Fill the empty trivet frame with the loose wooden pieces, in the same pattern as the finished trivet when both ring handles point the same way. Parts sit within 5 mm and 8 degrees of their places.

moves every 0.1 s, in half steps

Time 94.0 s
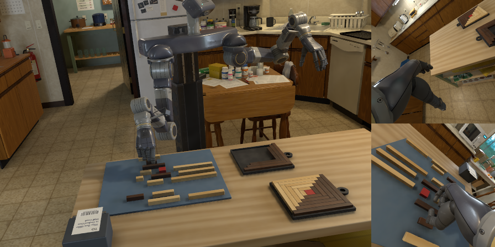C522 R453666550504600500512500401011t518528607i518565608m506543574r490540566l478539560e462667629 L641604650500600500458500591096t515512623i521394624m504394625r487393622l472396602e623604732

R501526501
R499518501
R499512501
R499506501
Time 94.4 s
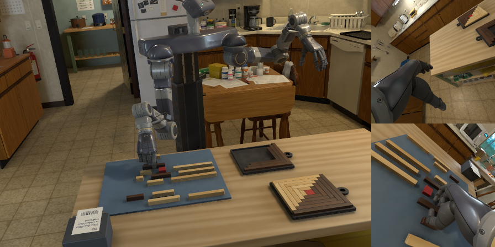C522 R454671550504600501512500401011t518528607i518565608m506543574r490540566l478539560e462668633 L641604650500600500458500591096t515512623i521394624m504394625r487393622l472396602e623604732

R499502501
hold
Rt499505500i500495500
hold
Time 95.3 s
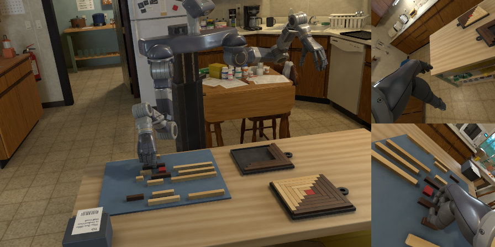C522 R454671550504600500512500401004t517532607i518559609m506543574r490540566l478539560e462668633 L641605650500600500458500591096t515512623i521394624m504394625r487393622l472396602e623604732

Ri501498498m500500497r500500497
Rt500503499i500496499m500500497l501501497
Rm500500497r500500497
Rm500500497r500500497l500500498
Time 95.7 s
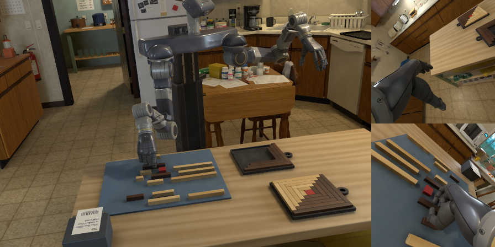C522 R454671550504600500512500401004t518532607i518559608m506543571r490540563l479540557e462668633 L641605650500600500458500591096t515512623i521394624m504394625r487393622l472396602e623604732

Rt500503498m500500497r500500497l500500498
Rm500500497r500501498l500500498
R497496500
R497490500
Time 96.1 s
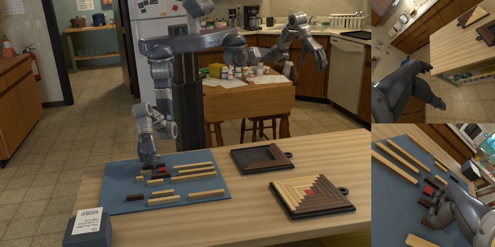C522 R454671550504600501512500401004t518532607i518559609m506543567r490541560l479540554e462668633 L641605650500600500458500591096t515512623i521394624m504394625r487393622l472396602e623604732

R499478501m500501499r500501499l500501499
R499468501
R513468502
R540476501
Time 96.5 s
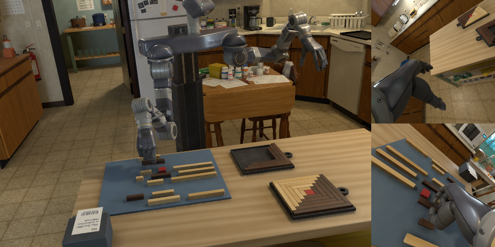C522 R455665550504600500512500401004t518532607i518559609m506544566r490542559l478541554e462667629 L640604650500600500458500591096t515512623i521394624m504394625r487393622l472396602e623604732

R572484501
R603486500
R622488499
R626488500
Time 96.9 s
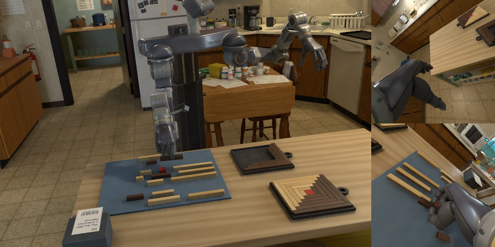C522 R476662550504600501512500401004t518532607i518559609m506544566r490542559l478541554e466666628 L641605650500600500458500591096t515512623i521394624m504394625r487393622l472396602e623604732

R624490502500500497500
R624494502
R625496499
R625498499
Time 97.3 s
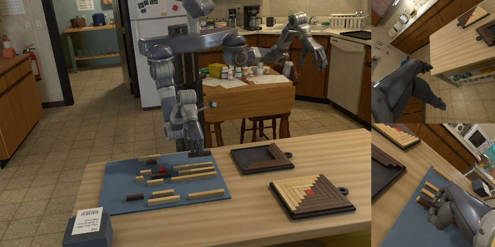C522 R505661551505600501512500401004t518532607i518559609m506544566r490542559l478541554e473664624 L641605650500600500458500591096t515512623i521394624m504394625r487393622l472396602e623604732

R624498502499498499500
R624500502
R623502500
R623504500
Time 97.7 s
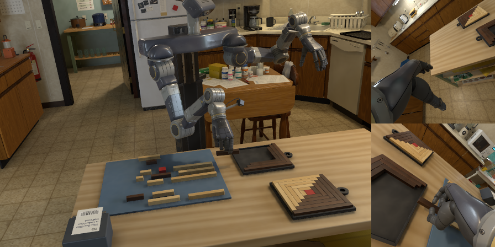C522 R533661551505600501513500401004t518532607i518559609m506544566r490542559l478541554e484659619 L641605650500600500458500591096t515512623i521394624m504394625r487393622l472396602e623604732

R620506500500500497500
R612506500
R591508500
R566510501
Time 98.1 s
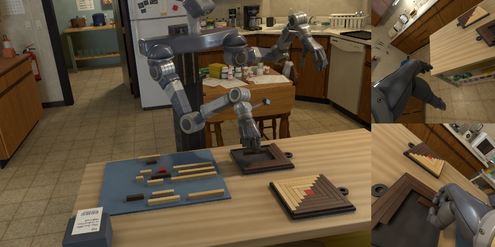C522 R558663551505600501513500401004t518532607i518559609m506544566r490542559l478541554e496651615 L641605650500600500458500591096t515512623i521394624m504394625r487393622l472396602e623604732

R541508500
Rt500502499i501495497
hold
hold
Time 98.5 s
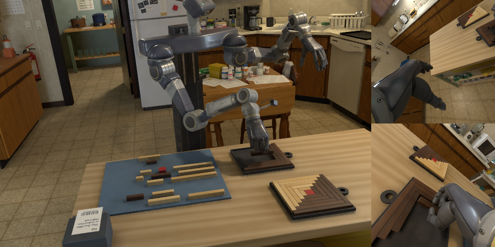C522 R564664551506600501513500401004t518532607i518559608m506544566r490542559l478541554e498649615 L641605650500600500458500591096t515512623i521394624m504394625r487393622l472396602e623604732

hold
hold
R498512486500498497500
R498524474500496497500
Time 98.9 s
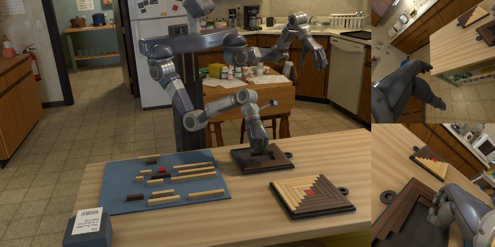C522 R564665550507600501513500401004t518532607i518559608m506544566r490542559l478541554e498650615 L641605650500600500458500591096t515512623i521394624m504394625r487393622l472396602e623604732

R496528481
R496522493
R500516497
R504508496
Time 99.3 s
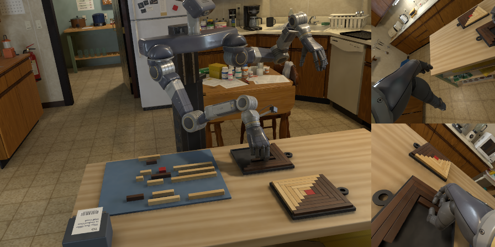C522 R564670547507600501514500401004t518532607i518559608m506544566r490542559l478541554e497650615 L641605650500600500458500591096t515512623i521394624m504394625r487393622l472396602e623604732

R506502495
R504500496i501497498
Rt500501500i500499500
Rt500499500i500501500
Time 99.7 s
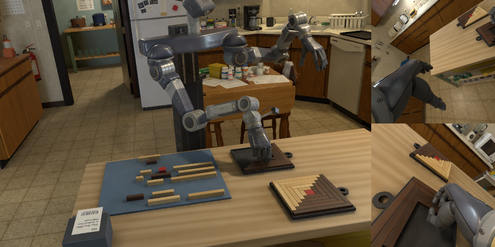C522 R565671546507600501514500401004t518532607i518558608m506544566r490542559l478541554e498649614 L641604650500600500458500591096t515512623i521394624m504394625r487393622l472396602e623604732

Rt500498500i499503500
Rt500496500i499504500
R497498500i499505501
Rt500498500
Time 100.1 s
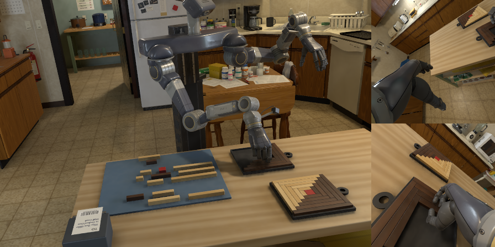C522 R566671546507600501515500401010t518528607i518562608m506544566r490542559l478541554e498649614 L641605650500600500458500591096t515512623i521394624m504394625r487393622l472396602e623604732

Ri500503500
hold
Ri500501500
Ri500501500m500500503r500500502l500500502
Rt500501499m500499504l500499502
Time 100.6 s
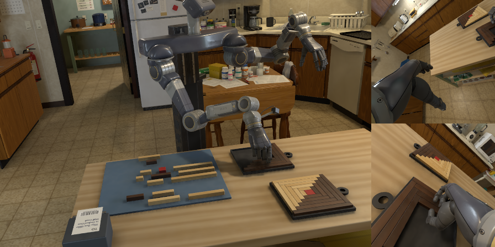C522 R565671546507600501514500401011t518528607i518565608m506544567r490542560l478541554e498649614 L641605650500600500458500591096t515512623i521394624m504394625r487393622l472396602e623604732

hold
R499498501m500500501r500499501
R499490501r500499501l500500501
R493480501m500500501r500499501
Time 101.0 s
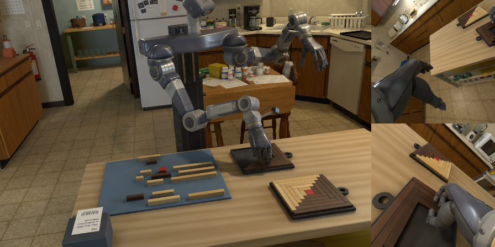C522 R566670546507600501514500401011t518529607i518565608m506544569r490541562l478540556e498649614 L641605650500600500458500591096t515512623i521394624m504394625r487393622l472396602e623604732

R470478498m500500503r500500502l500500502
R444482492l501499503
R413484488501500501500m500500503r500500502
R389484486r500500502
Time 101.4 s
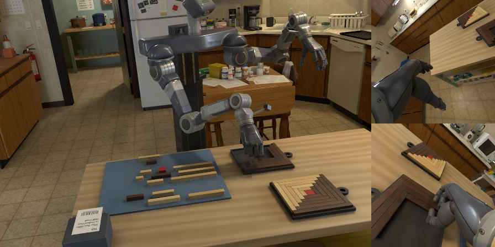C522 R554666544507600501514500401011t518529606i518565608m506543573r490541564l479539559e493652614 L641605650500600500458500591096t515512623i521394624m504394625r487393622l472396602e623604732

R379486487l500500501
R377488486m500500501r500500502
R379490484
R380492486500502503500
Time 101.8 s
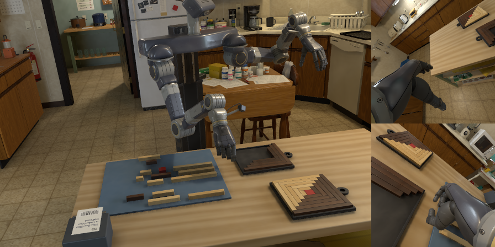C522 R527663540507600501515500401011t518529606i518565608m506543574r490541566l479539560e482658616 L641604650500600500458500591096t515512623i521394624m504394625r487393622l472396602e623604732

R380494486
R379496484
R379498484e457508501
R379500484
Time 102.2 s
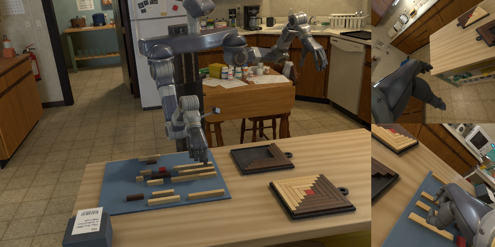C522 R501663536505600501514500401011t518529606i518565608m506543574r490541566l479539560e472661617 L641605650500600500458500591096t515512623i521394624m504394625r487393622l472396602e623604732

R379502484
R380504486
R387504487500502503500
R399506488
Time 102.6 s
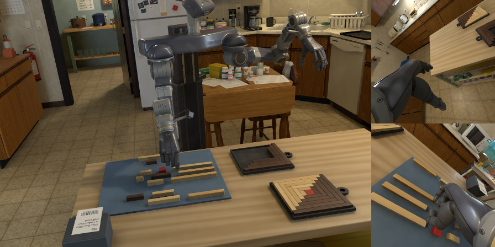C522 R478663533505600501513500401011t518529606i518565608m506543574r490541566l479539560e465661617 L641605650500600500458500591096t515512623i521394624m504394625r487393622l472396602e623604732

R420508490
R442510494
R468506497
hold
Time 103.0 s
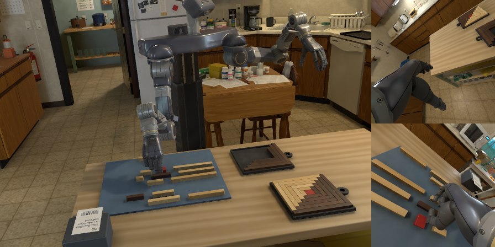C522 R462665531504600501513500401011t518529606i518565608m506543574r490541566l479539560e462661616 L640604650500600500458500591096t515512623i521394624m504394625r487393622l472396602e623604732

hold
hold
R503512503
R504526504
